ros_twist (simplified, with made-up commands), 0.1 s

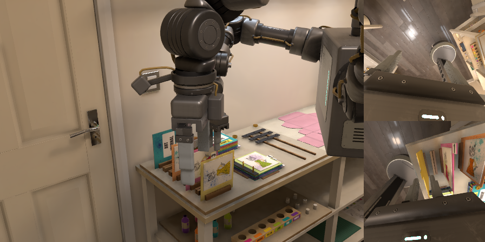R 462 -89 998, -1 0 -100, 76 -66 0, 28. L 384 502 1247, 0 0 -100, 0 -100 0, 110. Base. Camera 258 1029 1521, 25 -90 -35, -97 -25 -4

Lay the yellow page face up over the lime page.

right_twist: {linear: {x: -0.002, y: 0.008, z: -0.027}, angular: {x: 0.00, y: 0.00, z: 0.00}}
right_gripper: {position: 0.028}
left_twist: {linear: {x: 0.000, y: 0.000, z: 0.000}, angular: {x: 0.00, y: 0.00, z: 0.00}}
left_gripper: {position: 0.110}
cmd_vel: {linear: {x: 0.000, y: 0.000}, angular: {z: 0.00}}
